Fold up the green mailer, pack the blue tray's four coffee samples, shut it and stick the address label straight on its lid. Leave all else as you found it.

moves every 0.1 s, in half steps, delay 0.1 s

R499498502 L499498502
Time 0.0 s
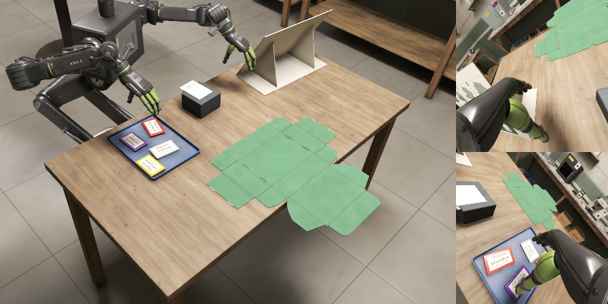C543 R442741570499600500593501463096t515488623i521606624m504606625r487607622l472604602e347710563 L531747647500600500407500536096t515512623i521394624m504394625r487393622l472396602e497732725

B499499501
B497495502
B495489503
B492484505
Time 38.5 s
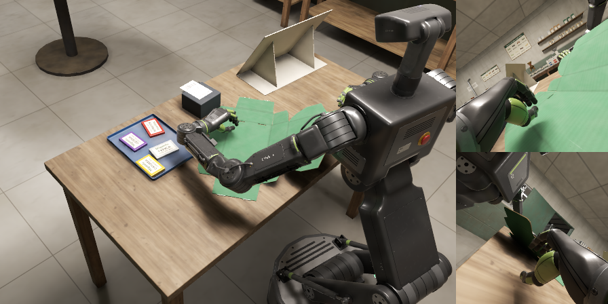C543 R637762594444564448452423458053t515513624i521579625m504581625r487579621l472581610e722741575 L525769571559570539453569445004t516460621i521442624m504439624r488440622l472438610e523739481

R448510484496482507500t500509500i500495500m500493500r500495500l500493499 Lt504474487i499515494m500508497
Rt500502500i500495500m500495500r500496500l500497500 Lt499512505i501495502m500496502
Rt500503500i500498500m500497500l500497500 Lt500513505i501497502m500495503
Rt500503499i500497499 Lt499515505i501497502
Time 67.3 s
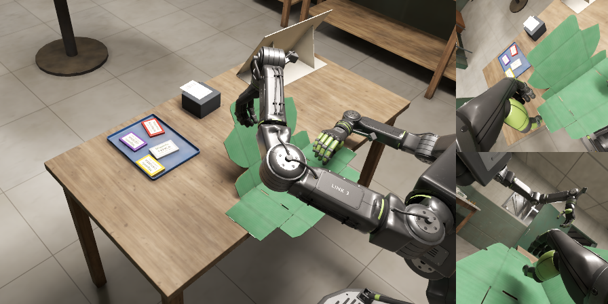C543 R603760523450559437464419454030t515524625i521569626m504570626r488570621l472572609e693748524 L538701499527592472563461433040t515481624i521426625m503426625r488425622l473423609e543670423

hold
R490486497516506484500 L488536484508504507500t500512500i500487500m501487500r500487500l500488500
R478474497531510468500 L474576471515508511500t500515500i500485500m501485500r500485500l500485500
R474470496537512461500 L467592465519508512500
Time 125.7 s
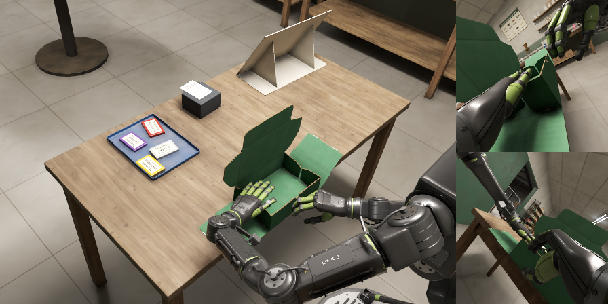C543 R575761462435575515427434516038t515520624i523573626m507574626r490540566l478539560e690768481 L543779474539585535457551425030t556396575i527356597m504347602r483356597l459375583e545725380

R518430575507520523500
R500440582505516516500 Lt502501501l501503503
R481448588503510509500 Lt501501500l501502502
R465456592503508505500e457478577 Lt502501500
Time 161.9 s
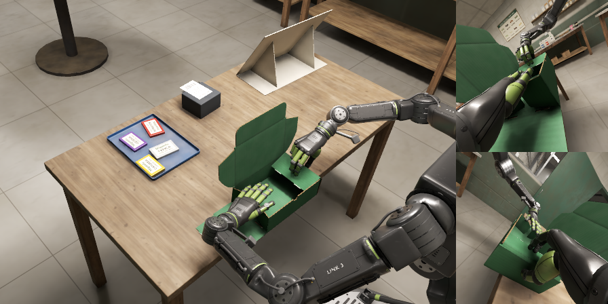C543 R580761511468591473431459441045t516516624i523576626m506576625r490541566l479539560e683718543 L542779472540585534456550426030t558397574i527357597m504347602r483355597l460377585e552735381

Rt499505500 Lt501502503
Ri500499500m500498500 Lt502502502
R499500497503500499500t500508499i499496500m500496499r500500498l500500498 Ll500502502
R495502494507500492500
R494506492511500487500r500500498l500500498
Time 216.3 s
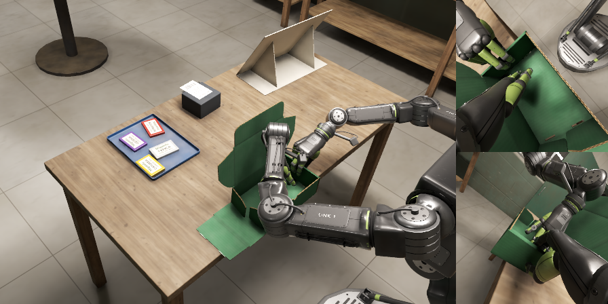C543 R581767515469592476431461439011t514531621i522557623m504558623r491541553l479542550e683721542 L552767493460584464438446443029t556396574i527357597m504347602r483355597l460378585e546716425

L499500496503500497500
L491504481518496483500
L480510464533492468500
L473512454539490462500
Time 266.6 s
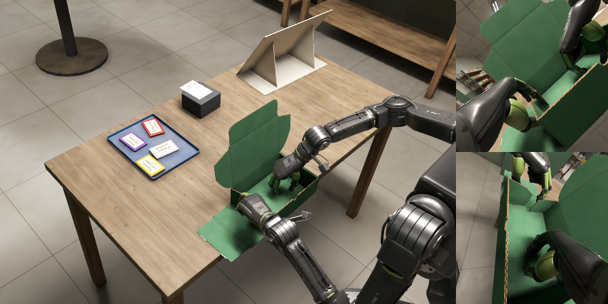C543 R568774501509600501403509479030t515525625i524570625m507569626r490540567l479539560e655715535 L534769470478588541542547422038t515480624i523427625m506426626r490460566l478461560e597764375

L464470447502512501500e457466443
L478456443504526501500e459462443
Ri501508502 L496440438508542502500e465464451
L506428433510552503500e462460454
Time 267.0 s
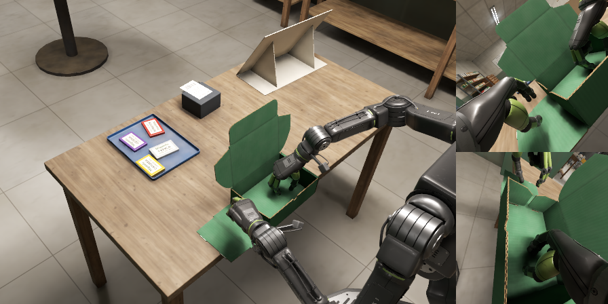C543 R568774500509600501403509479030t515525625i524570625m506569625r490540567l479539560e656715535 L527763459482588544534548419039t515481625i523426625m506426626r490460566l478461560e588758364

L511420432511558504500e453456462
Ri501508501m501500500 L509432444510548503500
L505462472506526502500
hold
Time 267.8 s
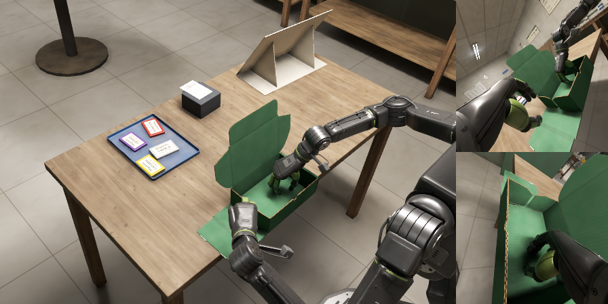C543 R568774500509600501403509479030t515525625i524569625m507570625r490540567l479539560e656715535 L529747445500583556498556417039t515481625i523426625m506426626r490460566l478461560e579749356

L502542480527456508500t500521500i500479500m500479500
L501546477529450509500m500487499
L501548477529448509500m500496499
L500550479529448509500e636532549
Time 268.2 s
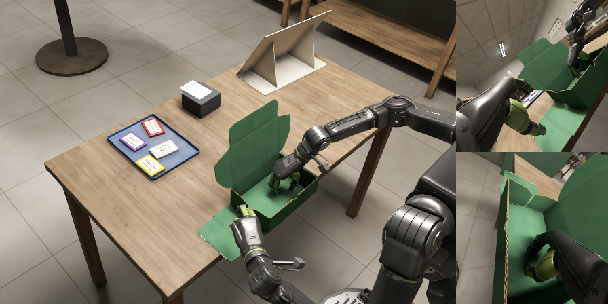C543 R568774500509600501403509479030t515525625i524570625m507569625r490540567l479539560e656715535 L528754441480572566518569430083t515502625i523404626m506404626r490460566l478461560e602759359

L501552484525456508500e607512534
L499556489517470505500e566502517
L495560494510482503500e531500508
L494562500e508500502
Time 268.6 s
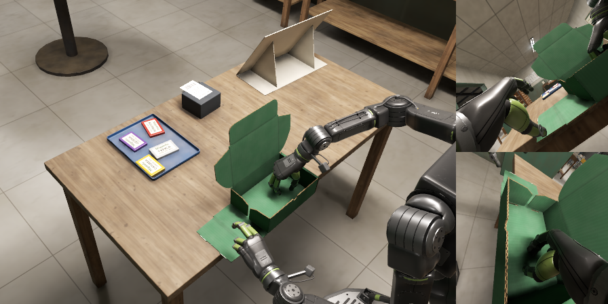C543 R568774501509600501403509479030t515525625i524570625m507569625r490540567l479539560e656715535 L528765437455559567533581451085t515504625i523403626m506403625r490460566l478461560e624763367

L488552511e486500498
Ri501506502 L478528524e464502493
L469508532e450502491
L463498537e447502496
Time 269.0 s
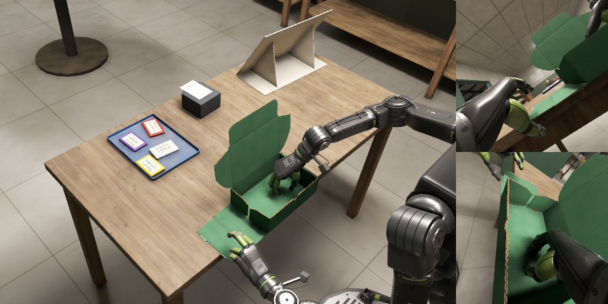C543 R568774501509600501403509479030t515525625i524570626m507569625r490540567l479539560e656715535 L525776439452558566534582453085t515504625i523403626m506403625r490460566l478461560e622764367

Ri501507501 L469496532e457502503
L484496518e478500504
Ri501507500 Le496500501
hold
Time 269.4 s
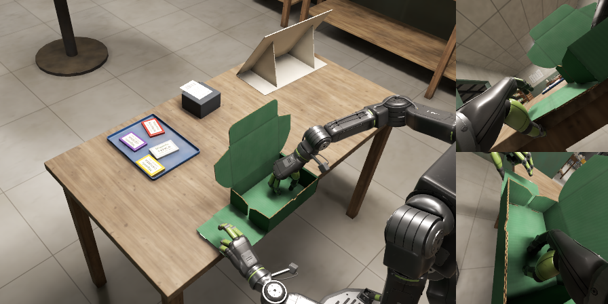C543 R567774500509600501403509479030t515525625i524569626m507569625r490540567l479539560e655715535 L519776446452558566534582453086t515504625i523403626m506403625r490460566l478461560e613764367

Lt500499500
L502484501
L503458503498504499500t501499500
Rm500501500 L505438506496510499500e452466433
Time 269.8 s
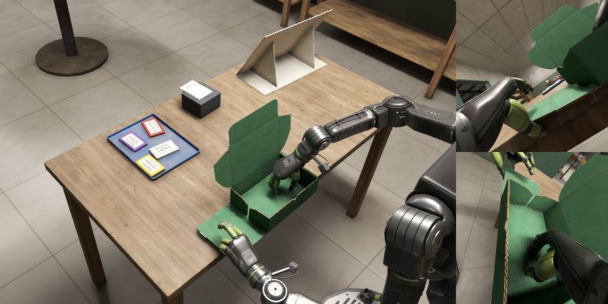C543 R568774501509600501403509479030t515525625i524570625m507569625r490540567l479539560e655715535 L519774446452558566534582453085t515504624i523403626m506403625r490460566l478461560e613764366

Ri501505501 L509430511497512497500t500499500e437452421
L514432515497512497500t500498500e430442423
L521434521495512496500e422430427
Ri501504501 L525440527495512496500e408412431
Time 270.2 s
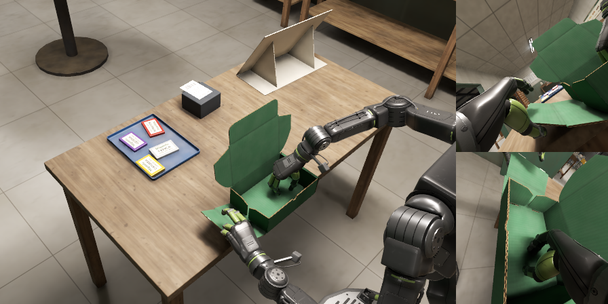C543 R567774500509600501403509479030t515525625i524570625m507569625r490540567l479539560e655715535 L521760448459561568531580448085t516504624i523403626m506403625r490460566l478461560e601754351

L528446530497512497500t499498500e392384437
L533450534497514497500e381364452
L539456537495514496500e389368480
L542462540494512498500
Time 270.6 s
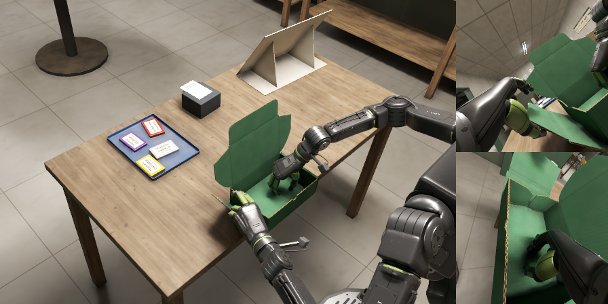C543 R567774500509600501403509479030t515525625i524570625m507570625r490540567l479539560e656715535 L527749454467563570527577443084t514503624i523403626m506403625r490460566l478461560e578730337

Ri501504502 L545466543496512499500
L547472544496510499500
L547480544494510498500t502499501
Ri500504501 L541486538494510498500t502500501
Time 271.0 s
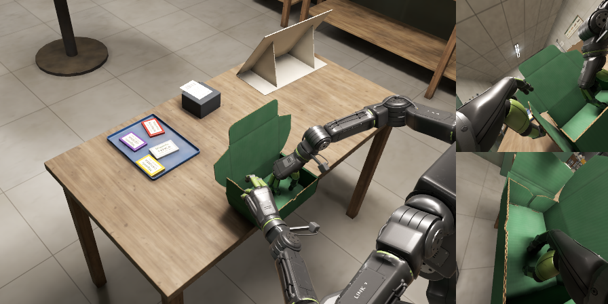C543 R567774501509600501403509479030t515525625i524570626m507570625r490540567l479539560e656715535 L535743462472565570524576439084t513503624i523403626m506403625r490460566l478461560e561711341

L526492523
Ri500504500 L512496508500502500500t502499501
Lt503499500
hold
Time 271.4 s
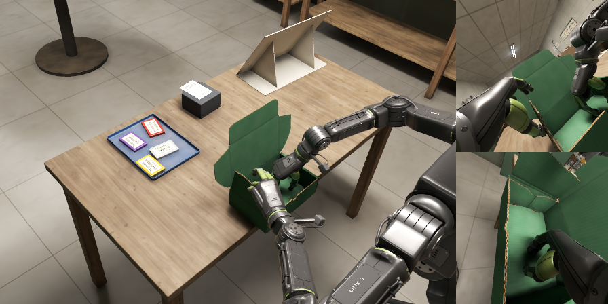C543 R567774500509600501403509479030t515525625i524570626m507570625r490540567l479539560e656715535 L540741467476567570522574436085t514503625i523403626m506403625r490460566l478461560e557709344

hold
Ri501503501
hold
L494500494500498500500
L473506473504492501500e519500479
L461514452506490502500e545522464
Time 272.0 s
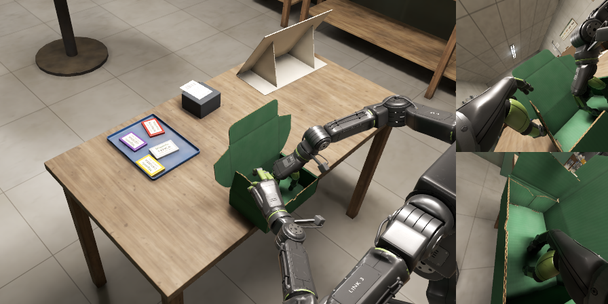C543 R567774500509600501403509479030t515525625i524570626m507570625r490540567l479539560e656715535 L540741467476567570522574436085t515503624i523403626m506403625r490460566l478461560e557709344

L471524439506490502500e569546453
L484528432504488501500e586556452
L493526437504488501500e599566460
Ri500503500 L499524443503490503500e585546468
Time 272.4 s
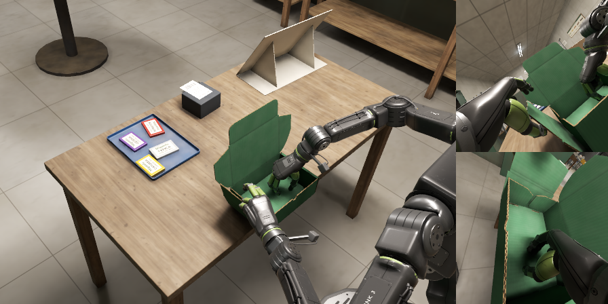C543 R567774500509600501403509479030t515525625i524570626m507570625r490540567l479539560e656715535 L533746454470564570526577441084t516503624i523403626m506403625r490460566l478461560e571717335

L501522450501492503500t499500500
L503512471
L502502494
Ri500501501
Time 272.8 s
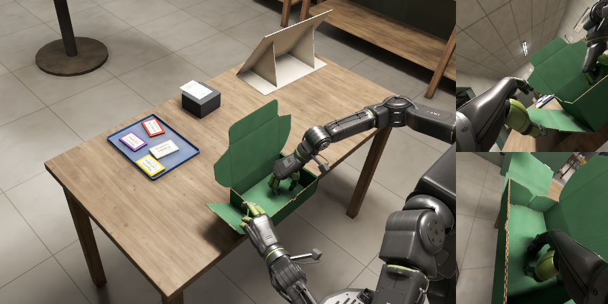C543 R567774500509600501403509479031t515525625i524571625m507570625r490540567l479539560e656715535 L533750444465563569528578444084t516503624i523403626m506403625r490460566l478461560e582720329

hold
L502498501
hold
Ri501501501 Le514516502
Le530538503
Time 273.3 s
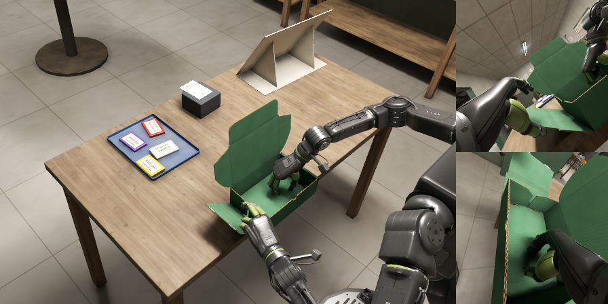C543 R567774500509600501403509479030t515525625i523570625m507570625r490540567l479539560e656715535 L533751444465563569528578444084t515503624i523403626m506403625r490460566l478461560e582720329

L502498501e532540506
Le523528505
hold
Ri500501500 L500498500500498500500e511512504
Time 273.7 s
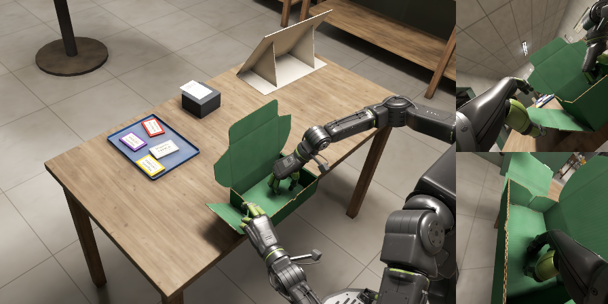C543 R567774500509600501403509479030t515525625i524569626m507570625r490540567l479539560e656715535 L533751444465563569528578444084t515503624i523403626m506403625r490460566l478461560e588727330

Le511514504
Le508510502
hold
Le506506502
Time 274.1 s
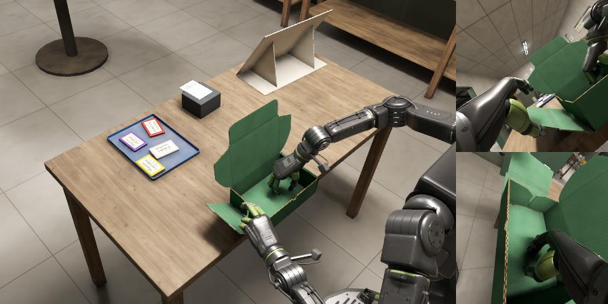C543 R567774500509600501403509479030t515525625i524569625m507570625r490540567l479539560e656715535 L533751444465563569528578444084t515503624i523403626m506403625r490460566l478461560e590730331

hold
hold
Le504504501
L500498500
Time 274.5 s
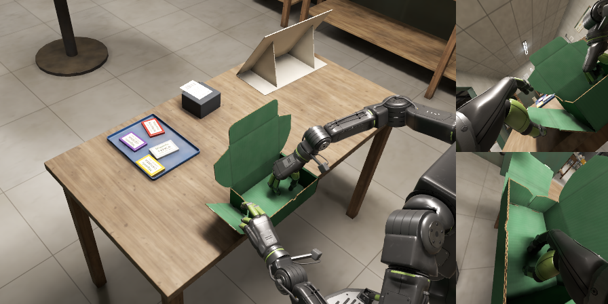C543 R567774500509600501403509479030t515525625i524570626m507570625r490540567l479539560e656715535 L533751444465563569528578444084t515503624i523403626m506403625r490460566l478461560e591731331

Ri501501500
Le506506502
hold
hold
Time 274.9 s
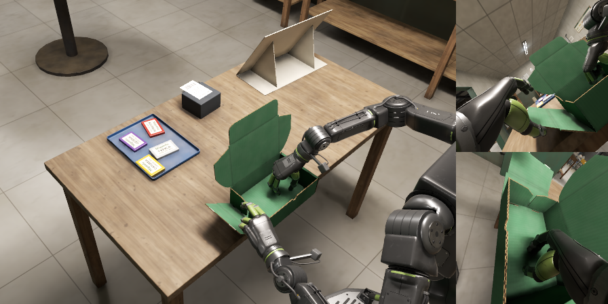C543 R567774500509600501403509479030t515525625i524570625m507570625r490540567l479539560e656715535 L533751444465563569528578444084t515503624i523403626m506403625r490460566l478461560e592732332

hold
Le507510504
Ri500500501m500499500 L499496497t500495500i500504500m500505500
L486494472486500498500t500488500i500511500m500512500
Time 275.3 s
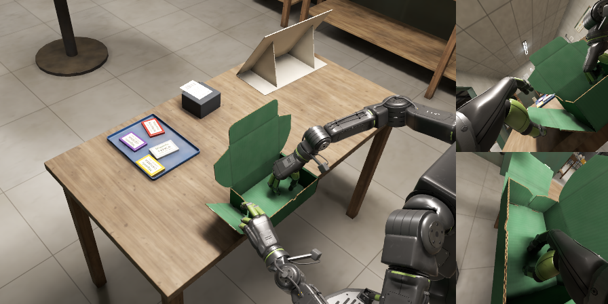C543 R567774501509600501403509480030t515525625i524570625m507570625r490540567l479539560e656715535 L533751444465563569528578444084t515503624i523403626m506403625r490460566l478461560e592732332

L473490445470502495500t500488500i500511500m500512500
L463492438466514496500t499489500i500511500m500512500
Rm500501500 L453500443471532499500t499489500i500511500m500511500e457420489
L447508448474546502500t500496500i500502500m500502500r500500499l501500499e463480511
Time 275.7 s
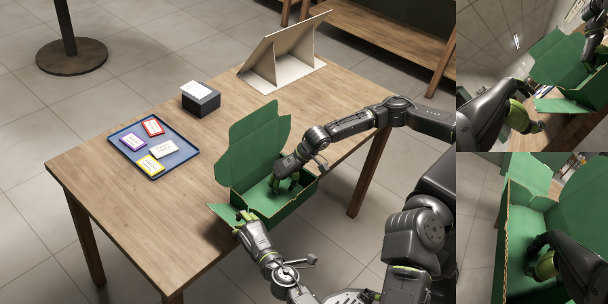C543 R567774500509600501403509479030t515525625i524569626m506569625r490540567l479539560e655715535 L527750433469575559527566430059t515490625i523416626m506417625r490460566l478461560e585714325

L449514455479552502500t501484498i500507499m500508498r500500497l501500498e452506527
Ri500500499 L458518468481554500500t500501500i500501500m500501500r500500499l500500499e432494537
L466520481483554501500t501487498i500510499m500509499r500500499l500500499
L473516492487544500500t500504500i500501500m500499501r500500502l500500501
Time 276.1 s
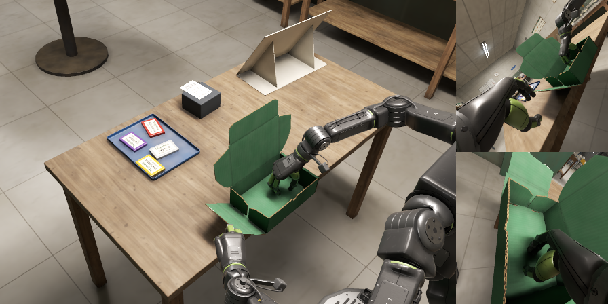C543 R567774500509600501402509479030t515525625i524569626m507570625r490540567l479539560e656715535 L518753424487583555502555417040t515479624i523423625m506424624r490460565l479461559e574711330

L482510498494528500500t500503500
Ri500500501 L490510505498516499500r500500501e459474531
Rm500500501 L491510508499514497500e468484530
L489508503501512498500e472502529
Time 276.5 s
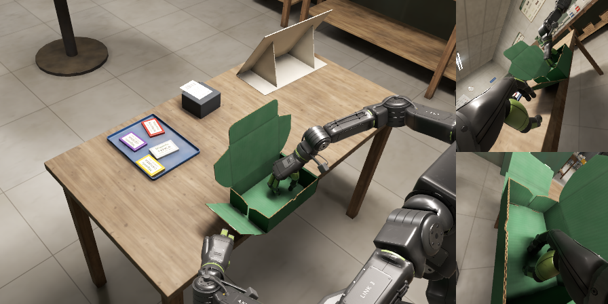C543 R567774500509600501403509479030t515525625i524569625m506569625r490540567l479539560e656715535 L513757422502587550478549416040t515480624i523425625m506425625r490460566l479461559e560703339

L487506500500512500500e484522524
L491510503501512498500e487542527
L489510507501514498500e487552536
L487516515501516496500
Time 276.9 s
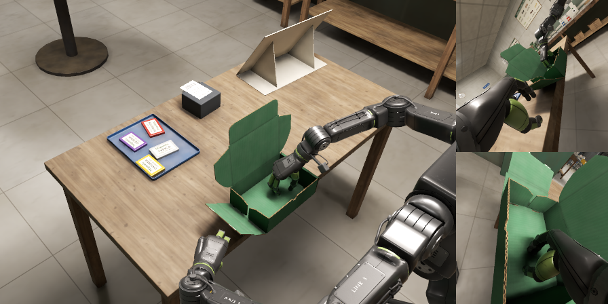C543 R567774500509600501403509479030t515525625i524569625m506569625r490540567l479539560e656715535 L510760423509586550470550419042t515482624i523425625m506424625r490460566l479461560e556707345

L483522528502520492500
L481528540504522489500
L482528545504522489500
L491522550505520491500
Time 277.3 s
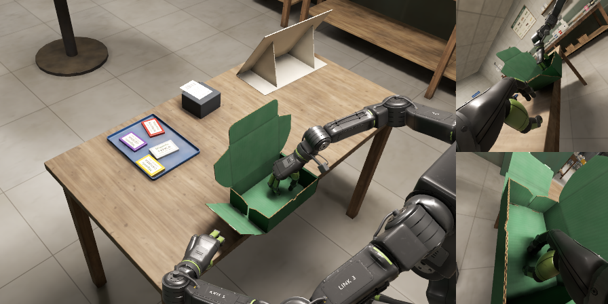C543 R567774500509600501403509479030t515525625i524569625m506569625r490540567l479539560e656715535 L507765429522584550462554425042t515482624i523425625m506424625r490460566l479461560e550721361

Rm499501500 L502516553506516495500
L522508551
L539502544500502500500
Ri500501501 L532498525
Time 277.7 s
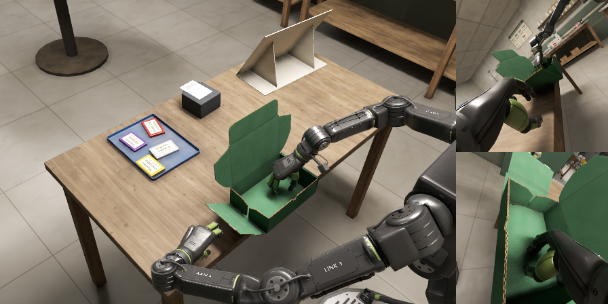C543 R567774500509600501403509479030t515525625i524569625m506569625r490540567l479539560e656715535 L508769440532581549456559432042t515482624i523425625m506424625r490460566l479461560e546725379

hold
Rm501500500
hold
L503494503502500501500
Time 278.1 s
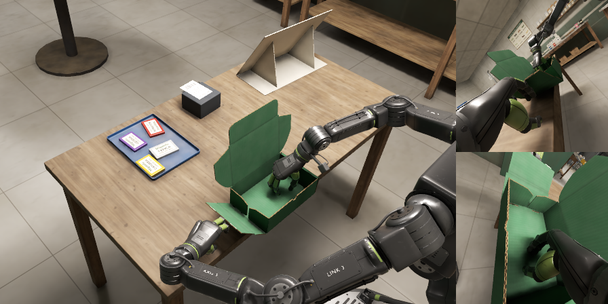C543 R567774500509600501403509479030t515525625i524569626m506570625r490540567l479539560e656715535 L511769443532581549456558432042t515482624i523425625m506424625r490460566l479461560e547727376

L513478511508502494500
Ri501501500 L526462523516506488500
L534458532521508486500
L537460535521510486500
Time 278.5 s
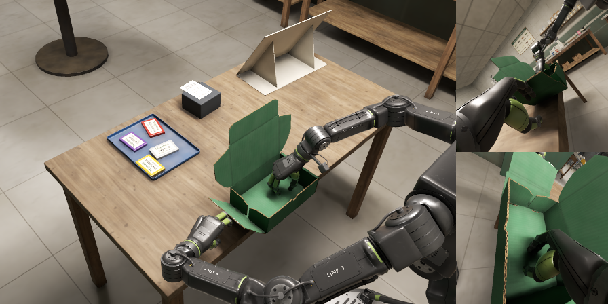C543 R567774500509600501403509479030t515525625i524569626m506570625r490540567l479539560e656715535 L515764447538575554458566438042t515482624i523425625m506424625r490460566l479461560e548727376

L541466538519510487500
L542470540514508490500
L545476543511508493500
L545482543508508494500
